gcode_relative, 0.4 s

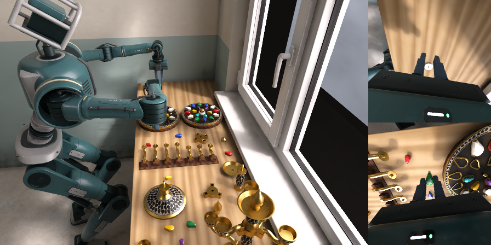R 405 -82 767, 1 0 -100, 11 99 0, 19. L 554 364 783, 1 -1 -100, 94 -35 1, 21. Base. Camera 158 -1090 1505, 30 76 -57, 93 -36 0

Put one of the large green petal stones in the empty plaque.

T1 G91 G1 X-7.5 Y56.0 Z-0.3 A-0.2 B0.2 C39.4 S11.0
